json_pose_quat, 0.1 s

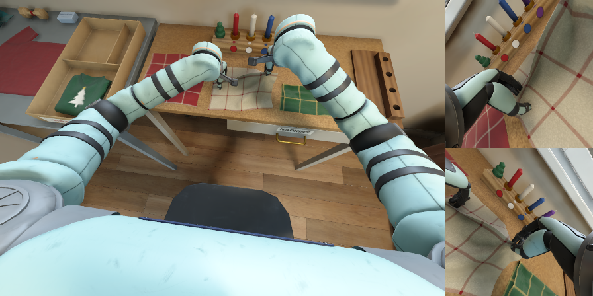R 583 -79 842, 0 0 -100, 100 0 0, 0, tips 13 36 102, 18 47 104, 3 48 104. L 584 77 774, 0 0 -100, -99 11 0, 27, tips 12 -19 104, 18 -59 105, 3 -59 105. Base. Head 7 59. Camera 167 9 1259, 31 6 -95, 12 -99 -3
{"right": {"position": [0.583, -0.079, 0.842], "rotation": [0.001, -0.708, -0.706, -0.001], "gripper": 0.000, "thumb": [0.013, 0.036, 0.102], "index": [0.018, 0.047, 0.104], "middle": [0.003, 0.048, 0.104]}, "left": {"position": [0.584, 0.077, 0.774], "rotation": [0.001, -0.669, 0.743, 0.002], "gripper": 0.027, "thumb": [0.012, -0.019, 0.104], "index": [0.018, -0.059, 0.105], "middle": [0.003, -0.059, 0.105]}, "base": [0.000, 0.000, 0.000], "head": [0.127, 1.033]}

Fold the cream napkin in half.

{"right": {"thumb": [0.014, 0.039, 0.101], "index": [0.017, 0.044, 0.103]}, "left": {"position": [0.584, 0.078, 0.774], "gripper": 0.019, "thumb": [0.012, -0.023, 0.104], "index": [0.018, -0.054, 0.105], "middle": [0.003, -0.054, 0.105]}}
